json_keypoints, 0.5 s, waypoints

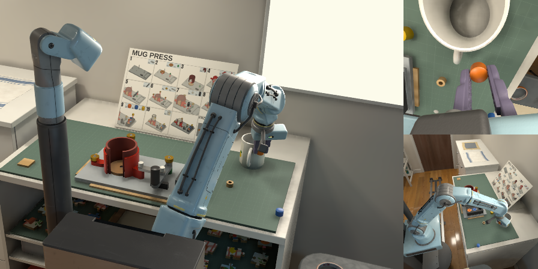R 637 -106 966, 19 10 -98, 43 -90 0, 21. Base. Camera -818 -286 1762, 86 22 -46, 27 -96 5
{"arm": {"points": [613.3, -117.2, 1082.7, 627.6, -86.9, 965.6, 645.5, -124.3, 965.5]}, "base": [0.0, 0.0, 0.000]}

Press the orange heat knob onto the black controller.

{"arm": {"points": [479.0, 18.5, 1092.2, 499.4, 36.6, 974.9, 505.3, 17.5, 974.7]}, "base": [0.0, 0.2, 0.000]}
